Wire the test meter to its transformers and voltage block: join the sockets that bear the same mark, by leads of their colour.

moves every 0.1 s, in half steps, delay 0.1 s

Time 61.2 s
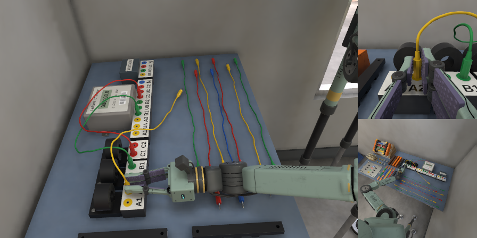C543 R465638342400502496496500600012e602597317

R500496500
hold
hold
R502496499500500500510
R502496499500500500506
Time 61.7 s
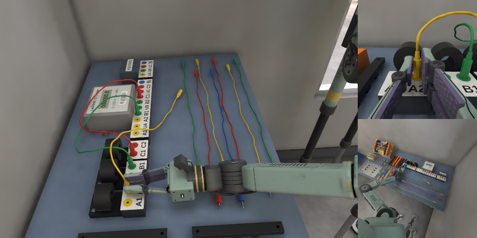C543 R464638342400505496496500600012e601594317

hold
hold
R503500501
R515498502
R530488501
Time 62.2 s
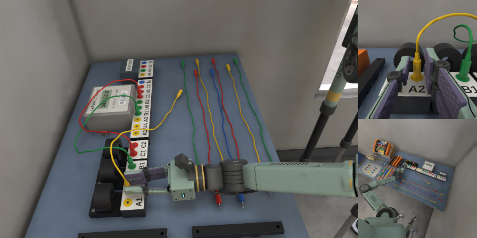C543 R465637342400505496496500600022e602593317

R540466500
R540444500508498498500
R535428504525492492500
R528426516543488489500
R523442541552486486500e510422520
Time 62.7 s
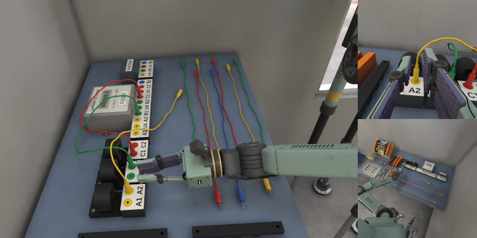C543 R475624342401509493492488599018e611582317

R520464565553484483500e502460512
R517486583551484482500e490498501
R515500589551486482500e473502502
R517504600552484479500e458504505
R518504610549484476500e440502510
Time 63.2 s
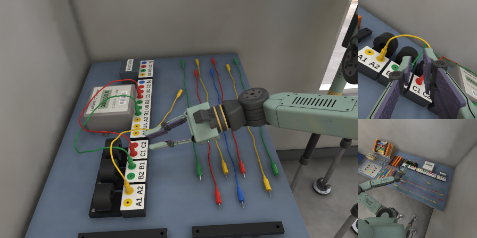C543 R480618362405529488473446580018e610572320

R518504618544482472500e423512514
R520504626540482468500e406502527
R520506630535484464500e396488543
R518502631529486459500e384500551
R518502631525488452500e382502564
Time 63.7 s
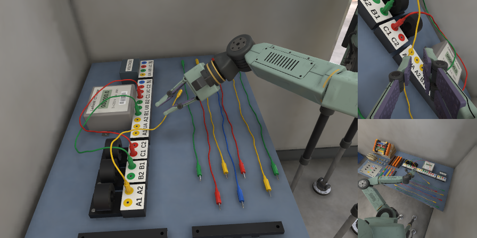C543 R485619395420559490445433550018e588572326

R517504629522490449500e387490580
R515502629519492448500e396484589
R515502629519496446500e402492596
R517506627514500445500e410504600
R514518619512502446500e417518602
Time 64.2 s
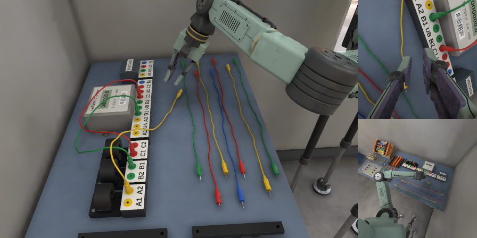C543 R490619430457590499415460534018e559571347

R509546589510502453500e434536584
R505570557508500460500e450552560
R501576529506500465500e466552538
R499570509504502472500
R498558501501502483500
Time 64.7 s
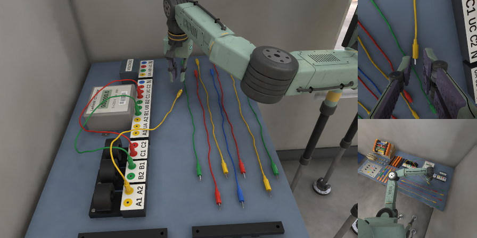C543 R492634448496600506406494533018e542580368

R499542498501500491500
R499520498
hold
R500500500
hold
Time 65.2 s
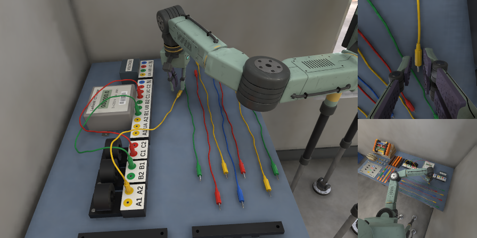C543 R492641448502600507406500533018e540587369

R498506501
R497526499
R497540499
R497540499e497514499
R500528500
R500514500
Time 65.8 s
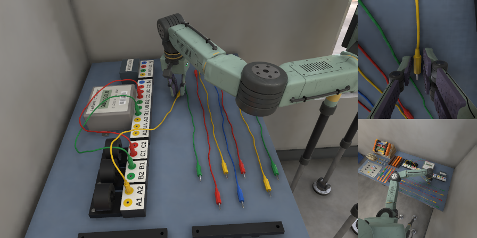C543 R491648448502600507406500533018e540590369

R500506500500500500482
hold
R500502500
hold
hold
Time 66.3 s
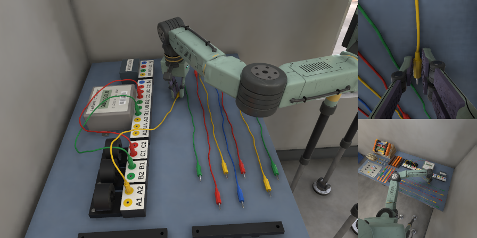C543 R491650448502600507406500533012e540591369

hold
hold
hold
hold
hold
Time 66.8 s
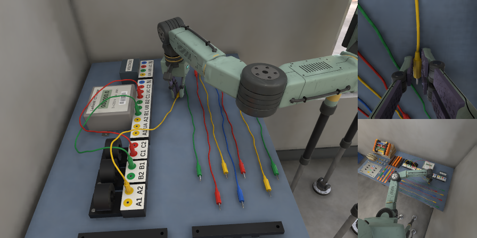C543 R491650448502600507406500533012e540591369

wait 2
R500494500
R500476500498500501500
R498452501497504503500
R496428501493512511500e502454512
R492410500486520517500e505434517
R482394495480528523500e509424522
